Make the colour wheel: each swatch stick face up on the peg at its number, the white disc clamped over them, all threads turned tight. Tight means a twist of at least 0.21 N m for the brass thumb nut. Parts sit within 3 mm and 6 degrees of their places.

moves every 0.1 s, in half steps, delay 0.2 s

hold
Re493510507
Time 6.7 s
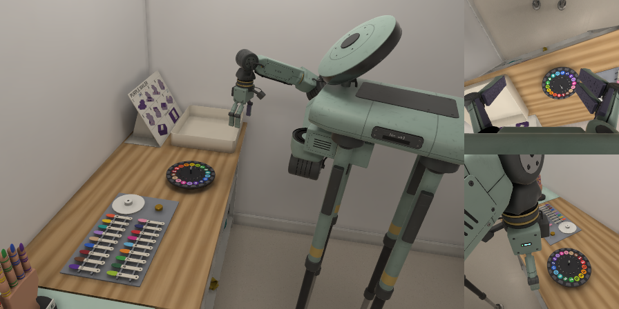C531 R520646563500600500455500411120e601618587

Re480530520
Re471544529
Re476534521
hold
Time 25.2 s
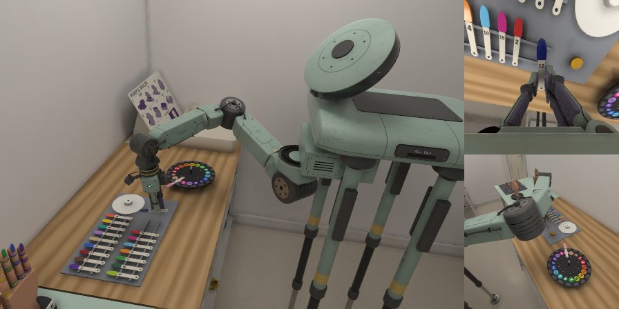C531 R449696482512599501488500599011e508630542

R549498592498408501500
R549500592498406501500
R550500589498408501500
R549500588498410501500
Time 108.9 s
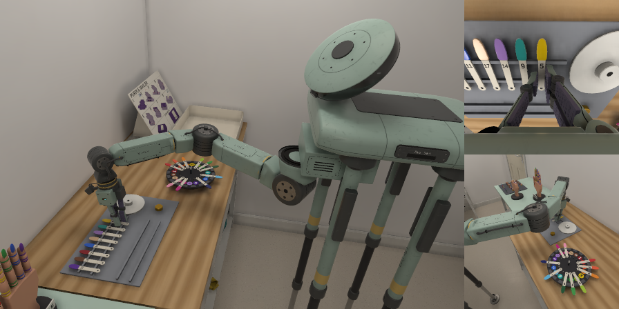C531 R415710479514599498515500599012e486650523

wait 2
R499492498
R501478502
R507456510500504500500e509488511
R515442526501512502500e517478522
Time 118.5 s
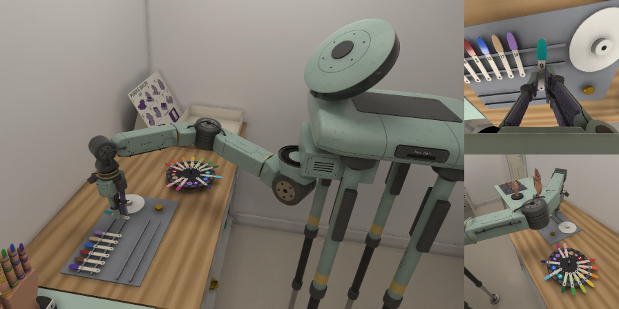C531 R419698478512599496534500594011e487644525

R586492604500592500500
R585498602500590500500
R586500604503590501500
R589500604503594501500
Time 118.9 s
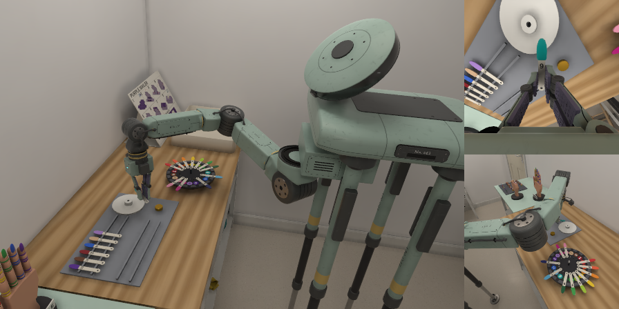C531 R435693498506599491582500557011e508639545

R587500603502592499500
R586502604502592499500
R586500604503590498500e621480520
R585500602502590496500
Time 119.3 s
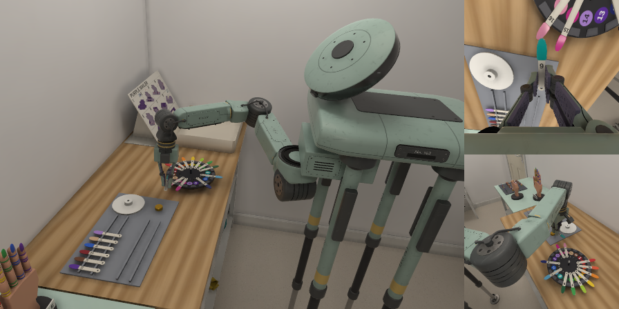C531 R453693520499600491600501494011e535634558

R585500602502590496500
R587500606502592496500
R583500599502588496500
R581502597502586496500
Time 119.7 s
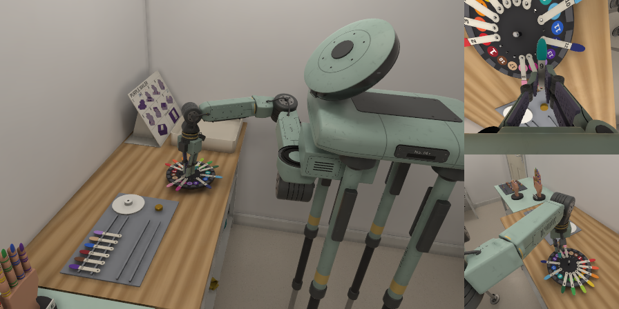C531 R471693541495600495576500435011e560630561

R565504577501570497500
R552508559501552497500e546496489
R528520534502530499500
R513534516502514499500
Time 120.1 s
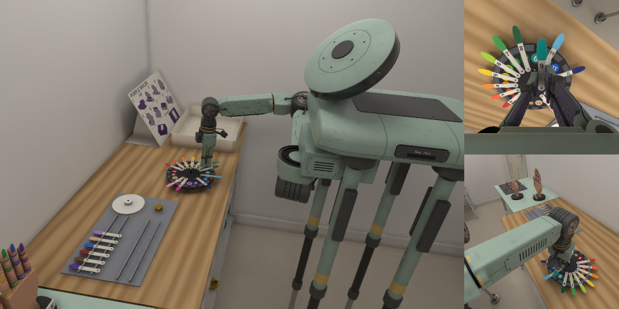C531 R486694559495600498530500405011e578625557

R502538503
R500536500
R500526500
R500516500
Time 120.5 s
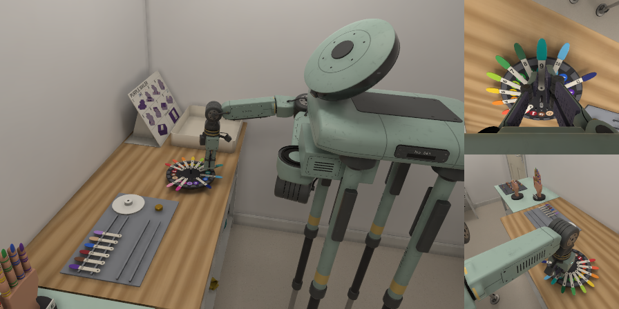C531 R489699563496600499520500402011e581627557

hold
hold
hold
hold
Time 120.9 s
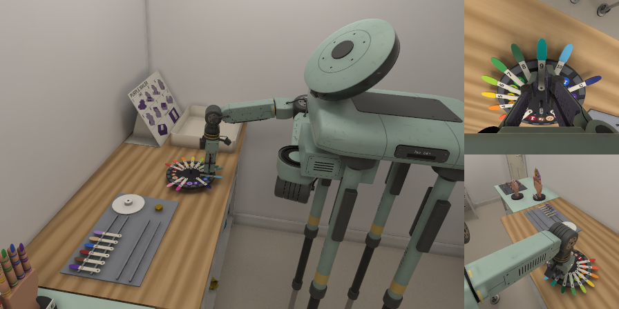C531 R489703563496600499521500402011e581628558

R500504500
R500508500
R500510500
R500508500
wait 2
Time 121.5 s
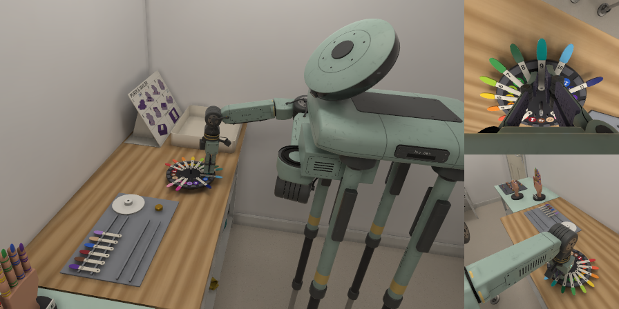C531 R489705563496600499521500402011e581629558

hold
R500500500500500500505
hold
hold
hold
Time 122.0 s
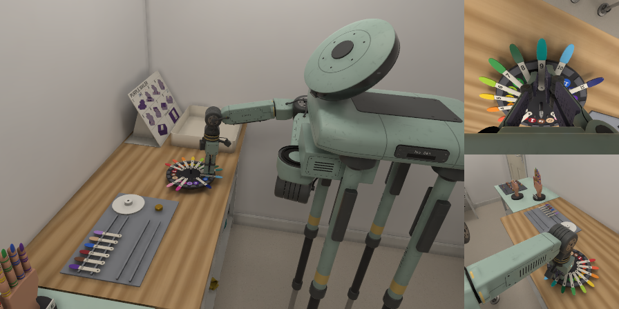C531 R489705563496600499521500402012e581629558

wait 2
R500494500
R499482498
R492466491500492500500
R483456478500482500500
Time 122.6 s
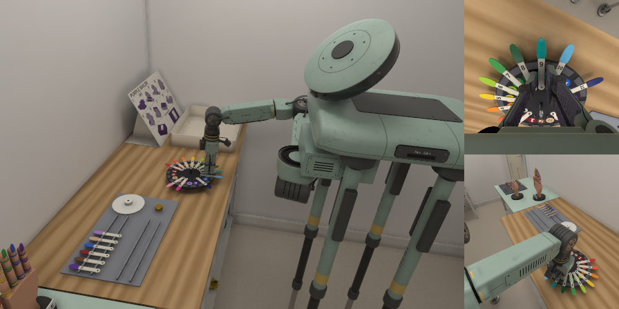C531 R489705563496600499521500402017e581629558

R462454453498460501500
R442462428498442501500
R425476406499424503500e425512517
R418490394499414503500
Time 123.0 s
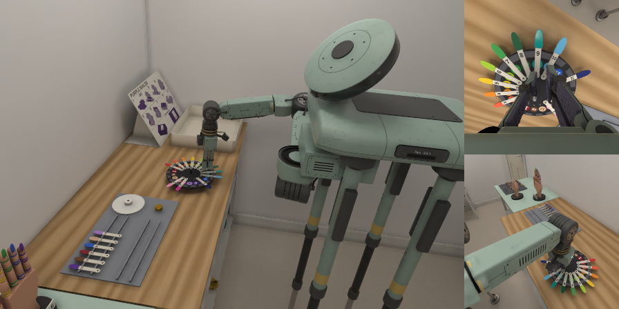C531 R485696558495600498534500406017e578626558

R415500393497412502500
R414500392497412502500
R414500392497412502500
R414500389497410502500
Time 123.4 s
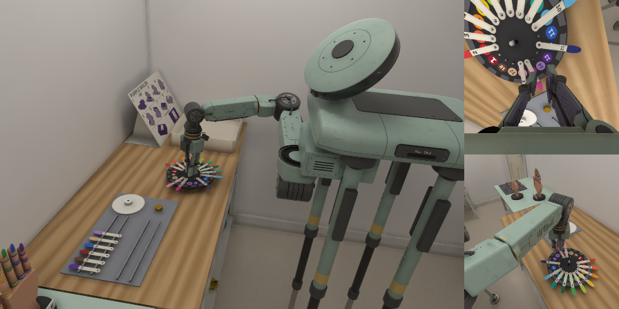C531 R469693537496600495580500440017e559629560

R418500394496414501500
R418500394496414501500
R418500394498412501500e374528452
R416500392498410501500
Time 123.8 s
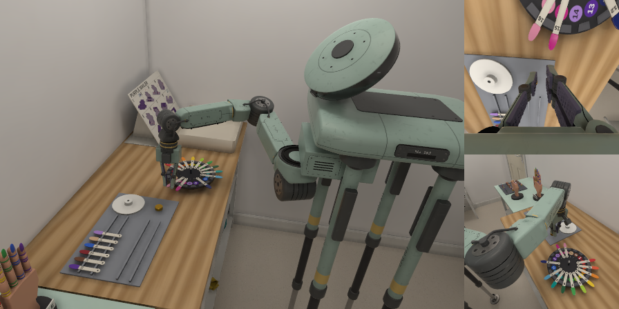C531 R453693517500600491600500492017e533633557

R414500392497410499500
R416502395497412499500
R416506392497412499500
R419514396497416499500
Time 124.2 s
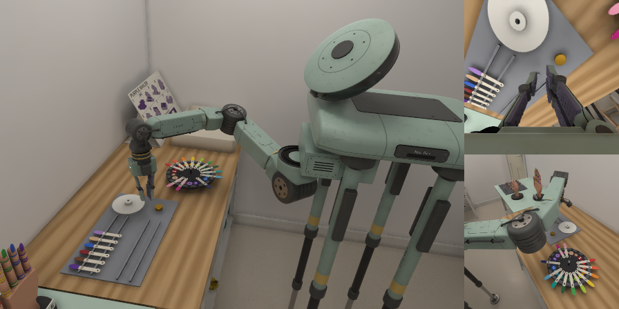C531 R436693495506599491585499552017e507638544

R429528411498426501500
R442544428498438501500
R462554458500462500500
R480550480501482502500
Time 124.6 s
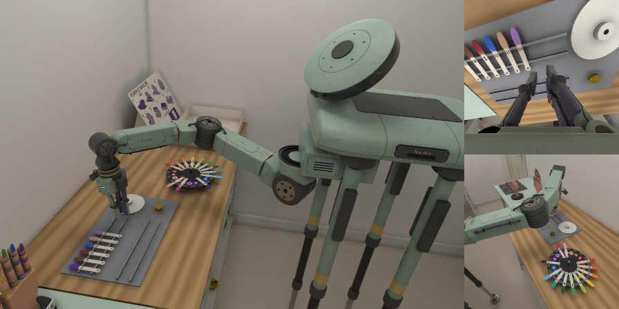C531 R418696471513599495533500594017e486643522

R491538494499494503500
R497522499499498503500
hold
hold
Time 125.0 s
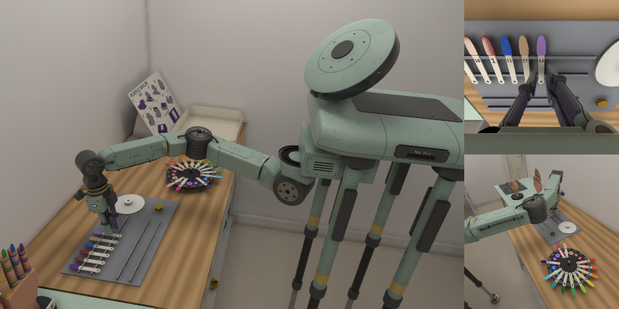C531 R413706464514599498515500599017e480648514

hold
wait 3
R498500501
hold
hold
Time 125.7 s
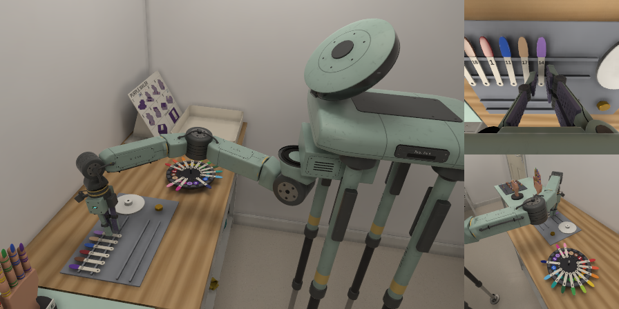C531 R413707464514599498515500599017e481649514

hold
R502510499
R502518499
R502520499
R500514500
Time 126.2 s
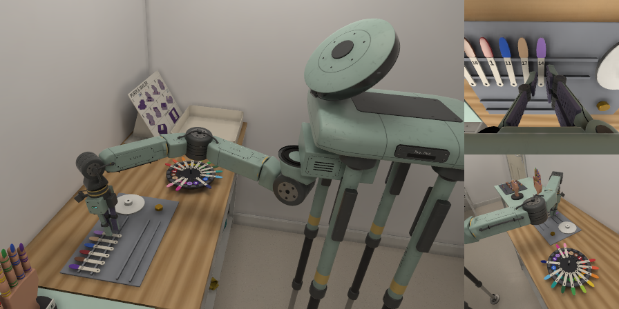C531 R412708464514599498515500599017e481649514

hold
hold
R500502500500500500493
hold
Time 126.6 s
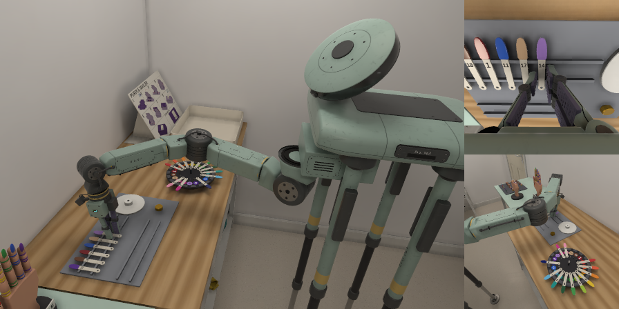C531 R413710464514599498515500599017e480650514

R500502500500500500493
R500502500
hold
hold
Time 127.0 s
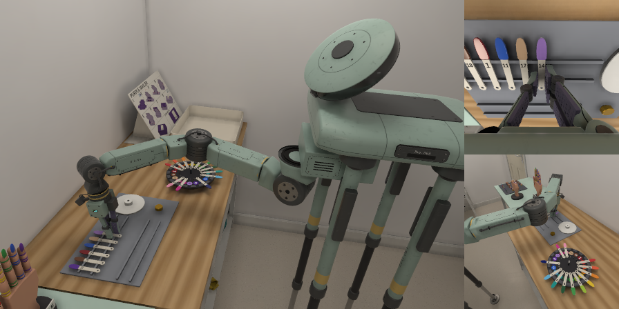C531 R413710464514599498515500599012e480650514

R500492500
R501478502
R507456510500494500500
R518440524501484502500
R538434549499466503500
R557440575499450503500
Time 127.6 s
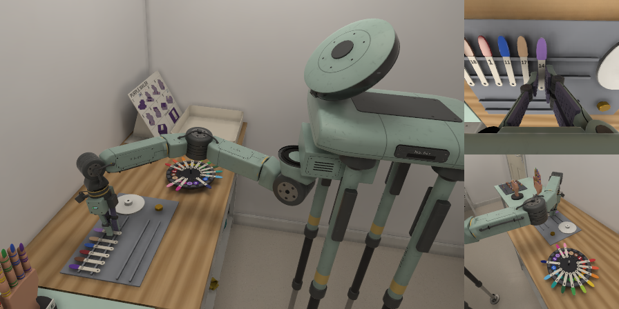C531 R413706465514599498513500599012e481648515

R575458599499436503500
R582478606499430503500
R587492613498424501500e599478598
R587498613498424501500e607478589
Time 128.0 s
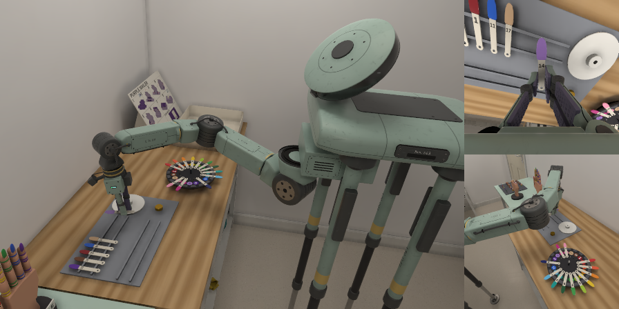C531 R422695476511599502488500599012e491641529

R588500614498424501500e614496585
R586500611498426501500
R587502613497424499500
R587500610496424501500
